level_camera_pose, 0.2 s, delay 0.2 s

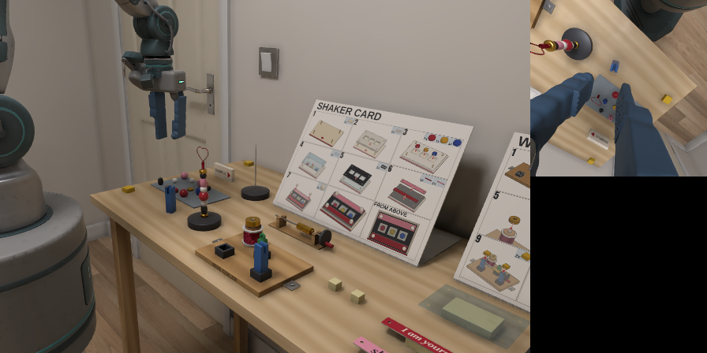R -238 245 1028, 1 100 -1, -90 1 44, 34. Base. Camera 1245, 1 32 95, 100 -2 0
R440561507501600499410501544034 B500500500

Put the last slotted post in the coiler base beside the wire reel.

R439577508500600500410500544034
